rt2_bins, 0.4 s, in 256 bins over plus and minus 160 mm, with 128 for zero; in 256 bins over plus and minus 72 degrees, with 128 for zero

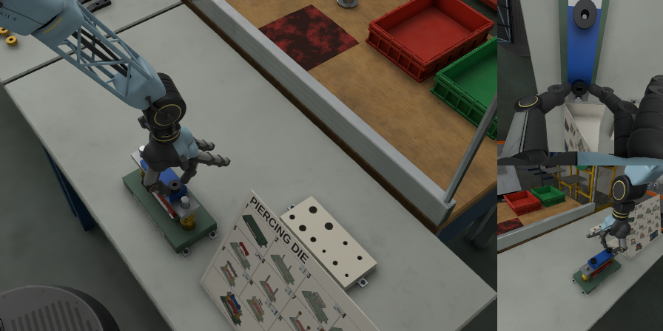R 569 -59 1019, 0 0 -100, 98 22 0, 30, tips 0 -28 176, 30 122 159, 0 26 178, -30 123 158. Base. Camera 389 -820 2118, 26 54 -80, 90 -43 0

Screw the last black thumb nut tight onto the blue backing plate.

0 128 128 127 128 128 143 236 128 131 126 128 124 131 128 122 126 128 125 131 128 128 128
